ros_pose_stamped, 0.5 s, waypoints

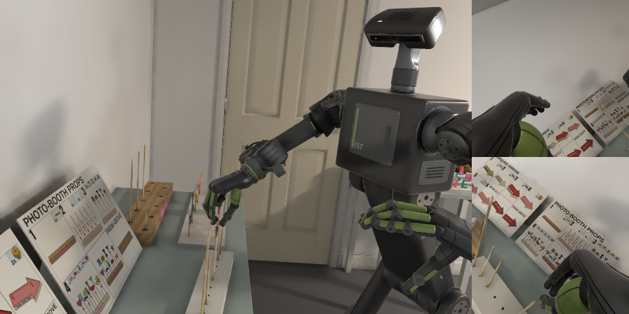R 507 -65 961, 24 6 -97, 96 -14 23, 5, tips 15 32 124, 16 56 126, 4 48 120, -10 40 66, -22 38 59. L 446 423 1107, 55 -56 -62, -43 44 -79, 96, tips 15 12 123, 21 -106 124, 4 -106 125, -13 -107 122, -28 -104 102. Base. Camera 902 817 1371, -43 -87 -24, -90 42 8
right_pose: {position: {x: 0.5068, y: -0.0648, z: 0.9607}, orientation: {x: 0.748, y: 0.652, z: 0.111, w: 0.056}}
right_gripper: {position: 0.0052}
right_thumb: {thumb_x: 0.0149, thumb_y: 0.0315, thumb_z: 0.1244}
right_index: {index_x: 0.0164, index_y: 0.0557, index_z: 0.1258}
right_middle: {middle_x: 0.0044, middle_y: 0.0479, middle_z: 0.1197}
right_ring: {ring_x: -0.0098, ring_y: 0.0401, ring_z: 0.0665}
right_little: {little_x: -0.0216, little_y: 0.0385, little_z: 0.0595}
left_pose: {position: {x: 0.4462, y: 0.4233, z: 1.1066}, orientation: {x: -0.341, y: 0.832, z: -0.406, w: 0.164}}
left_gripper: {position: 0.0960}
left_thumb: {thumb_x: 0.0150, thumb_y: 0.0120, thumb_z: 0.1231}
left_index: {index_x: 0.0211, index_y: -0.1057, index_z: 0.1242}
left_middle: {middle_x: 0.0040, middle_y: -0.1062, middle_z: 0.1253}
left_ring: {ring_x: -0.0125, ring_y: -0.1069, ring_z: 0.1215}
left_little: {little_x: -0.0281, little_y: -0.1044, little_z: 0.1022}
base: {forward: 0.0000, left: 0.0000, turn_left: 0.000}

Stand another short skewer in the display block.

right_pose: {position: {x: 0.5031, y: -0.0590, z: 0.9026}, orientation: {x: 0.747, y: 0.653, z: 0.113, w: 0.057}}
right_thumb: {thumb_x: 0.0150, thumb_y: 0.0320, thumb_z: 0.1245}
right_index: {index_x: 0.0163, index_y: 0.0555, index_z: 0.1257}
right_middle: {middle_x: 0.0041, middle_y: 0.0476, middle_z: 0.1204}
right_ring: {ring_x: -0.0098, ring_y: 0.0402, ring_z: 0.0669}
right_little: {little_x: -0.0214, little_y: 0.0384, little_z: 0.0594}
left_pose: {position: {x: 0.4461, y: 0.4234, z: 1.1067}, orientation: {x: -0.341, y: 0.832, z: -0.406, w: 0.164}}
base: {forward: -0.0001, left: -0.0001, turn_left: 0.000}
